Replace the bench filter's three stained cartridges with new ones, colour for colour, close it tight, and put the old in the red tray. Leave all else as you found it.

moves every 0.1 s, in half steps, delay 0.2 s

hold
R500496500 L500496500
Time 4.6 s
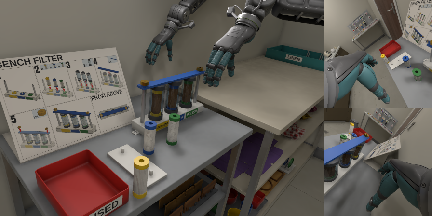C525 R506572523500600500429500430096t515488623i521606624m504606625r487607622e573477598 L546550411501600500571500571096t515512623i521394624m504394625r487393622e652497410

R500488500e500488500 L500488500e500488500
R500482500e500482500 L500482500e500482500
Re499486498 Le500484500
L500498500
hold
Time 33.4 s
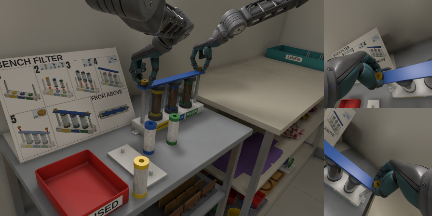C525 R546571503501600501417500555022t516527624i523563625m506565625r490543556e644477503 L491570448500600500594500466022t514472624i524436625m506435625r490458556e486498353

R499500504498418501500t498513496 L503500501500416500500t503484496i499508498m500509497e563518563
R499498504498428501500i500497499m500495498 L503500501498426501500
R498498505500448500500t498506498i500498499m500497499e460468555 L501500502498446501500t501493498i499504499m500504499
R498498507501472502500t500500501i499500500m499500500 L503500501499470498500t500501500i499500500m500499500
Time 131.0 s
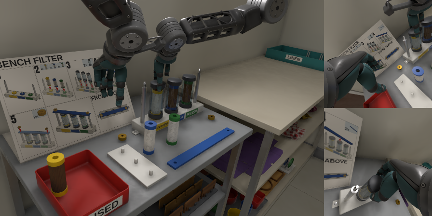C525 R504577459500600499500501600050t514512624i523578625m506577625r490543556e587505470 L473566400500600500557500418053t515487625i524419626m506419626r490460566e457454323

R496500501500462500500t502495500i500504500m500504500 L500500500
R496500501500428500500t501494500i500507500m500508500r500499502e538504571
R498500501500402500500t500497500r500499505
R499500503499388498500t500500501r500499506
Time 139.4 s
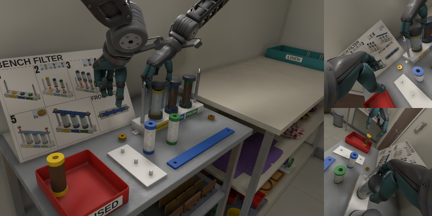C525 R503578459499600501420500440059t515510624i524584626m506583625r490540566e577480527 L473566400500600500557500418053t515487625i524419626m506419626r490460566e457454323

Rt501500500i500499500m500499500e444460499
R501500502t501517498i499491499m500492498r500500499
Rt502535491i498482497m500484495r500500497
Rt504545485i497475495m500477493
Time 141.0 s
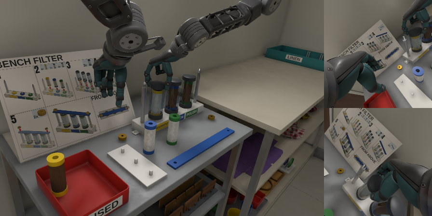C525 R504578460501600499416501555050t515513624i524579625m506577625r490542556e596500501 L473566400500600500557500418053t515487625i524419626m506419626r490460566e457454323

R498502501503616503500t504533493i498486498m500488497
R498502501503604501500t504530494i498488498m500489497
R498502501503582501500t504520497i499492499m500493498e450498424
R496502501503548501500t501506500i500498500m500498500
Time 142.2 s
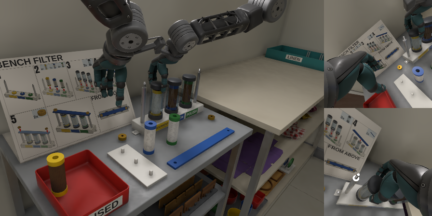C525 R504578460501600500446500584065t515506624i524586626m506586625r490542561e592505481 L473566400500600500557500418053t515487625i524419626m506419626r490460566e457454323

R498498501497382499500r500499503e492448626
R499498498497382499500
R497498499497382499500e436426618
R499498496497390499500
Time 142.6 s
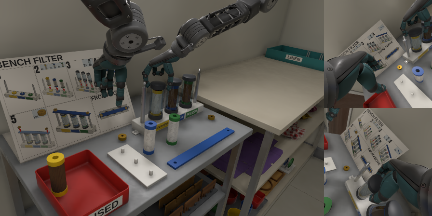C525 R503578460501600501401500517064t515507624i523586626m506586625r490540565e595497506 L473566400500600500557500418053t515487625i524419626m506419626r490460566e457454323

R496498501497400499500t500501500m500499500e392416583
R497496499497408499500t500505500i500496500m500495500e373408560
R497496499497416499500t500505500
R494498502499456498500t500505500i500496500m500495500
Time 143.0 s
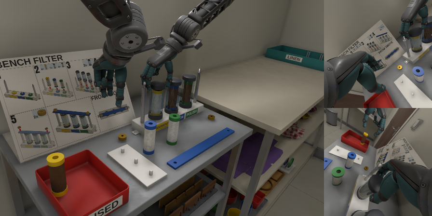C525 R503578459500600501416500446063t515508624i523586626m506586625r490540566e580483526 L473566400500600500557500418053t515487625i524419626m506419626r490460566e457454323

R497500503499514498500t500504500i500495500m500495500
R509504495497562499500t500499500i500495500m500495500e626588472
R506504500500584500500t501509499m500497499e638596453
R499502503503594501500t503528495i499488498m500488497r500501498e618586433
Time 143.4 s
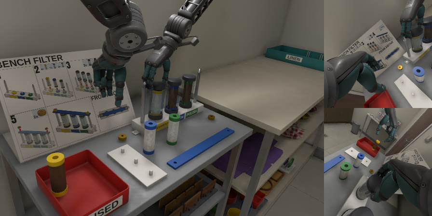C525 R503577459500600500426500433053t514512624i523581626m506579625r490540566e565473530 L473566400500600500557500418053t515487625i524419626m506419626r490460566e457454323

R499502504503606501500t505545486i498479495m499479493r500500497
R499502504501616502500t505546484i498478495m499478493r500500497e583578388
R499502504501620504500t504544485i498477495m499477493r500500497
R498502505503620503500t503539488i498479496m499479494r500500497e523556375
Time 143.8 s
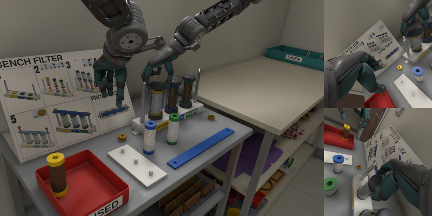C525 R503578459501600500400501494049t515515624i524579625m506579625r490540563e590491518 L473566400500600500557500418053t515487625i524419626m506419626r490460566e457454323

R497502503503620503500t502533492i499483497m499483496r500500497
R498502505503620503500t501524495i499487498m500488497r500500497e478536372
R499502504503620503500t501519497i499492499m500492498r500501497
R499502504503618501500t500514499i499494500m500494499
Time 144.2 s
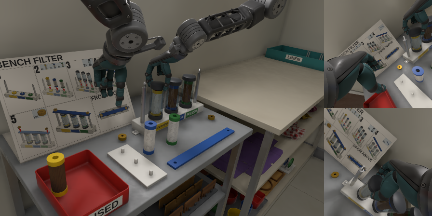C525 R504578459500600499428501569049t515514624i524578625m506578625r490541559e597502493 L473566400500600500557500418053t515487625i524419626m506419626r490460566e457454323

R499502503503604501500t500512499i499496500m500495499r500501498e443504399
R501502502503586501500t500509500i500497500m500496500e441496436
R501502502503552501500t501503500i500499500m500499500r500500501
R499502503502518499500t501500500i500501500m500501500
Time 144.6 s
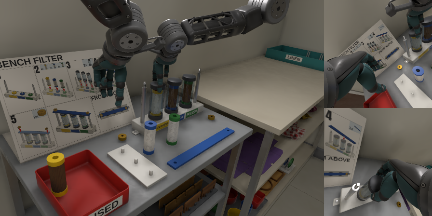C525 R504578459500600499495501600051t513512624i524578626m507578625r490542556e588506470 L473566400500600500557500418053t515487625i524419626m506419626r490460566e457454323

R501502502502476499500t501498500i500504500m500503500
R499502503502440499500t501496500i500506500m500505500
R499500503502410499500t501495500i500506500m500506500r500499504e546500588
R498498501499392498500r500499505
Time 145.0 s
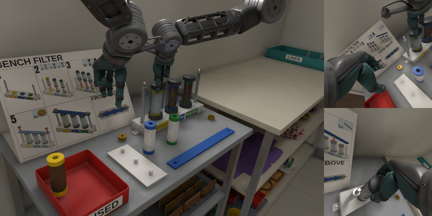C525 R504579460500600500498500600056t514510624i524581626m507580625r490542558e585505467 L473566400500600500557500418053t515487625i524419626m506419626r490460566e457454323

R498498501499384498500t501499500r500499506
R499498498499382498500t500501500e532470627
R497498499497382499500t500502500m500501500r500500503
R496498501497382499500e494448627
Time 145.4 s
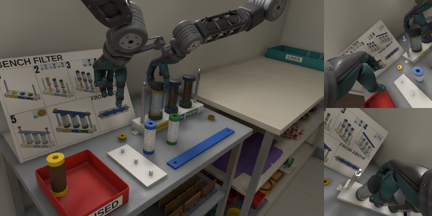C525 R504579460501600501431500572064t515506624i524586626m507585625r490540564e594504486 L473566400500600500557500418053t515487625i524419626m506419626r490460566e457454323

R497498499497382499500
R497498499497382499500e440428617
R497498499497390499500
R497498503497400499500e394416584
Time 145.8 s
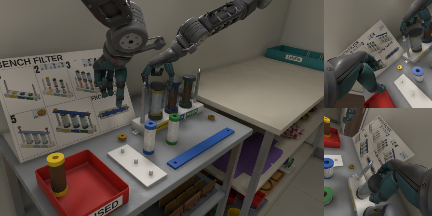C525 R503578459500600501400501498063t515507624i524586626m507586625r490540566e594495511 L473566400500600500557500418053t515487625i524419626m506419626r490460566e457454323

R495496498497408499500t500505500i500496500m500495500e373410562
R495496498497414499500
R493496505499436498500t500505500i500496500m500495500
Rt500504500i500495500m500495500
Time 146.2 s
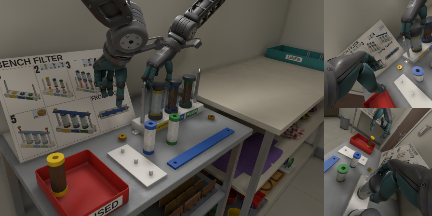C525 R503578458499600500424500434058t515510624i524583626m507583625r490540566e574479528 L473566400500600500557500418053t515487625i524419626m506419626r490460566e457454323

R499500504499492498500t500504500i500499500
Rt500508499i499495499m500496499
Rt502526495i499486498m499487497r500500498
R501502497500504500500t504541487i498476496m499478493r500500497
